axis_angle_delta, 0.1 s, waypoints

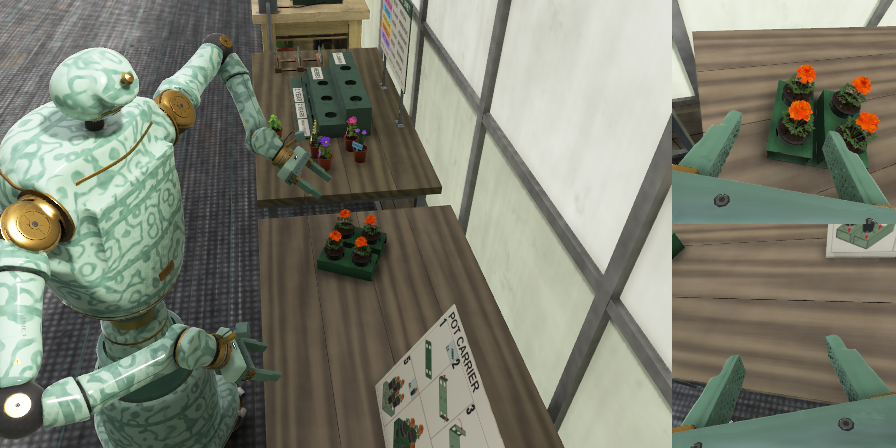R 476 -129 905, 53 54 -65, 71 -70 0, 74. L 385 436 971, 84 3 -54, 2 -100 -2, 74. Base. Camera 872 -806 1919, -26 73 -63, 94 34 1

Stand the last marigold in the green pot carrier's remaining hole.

done
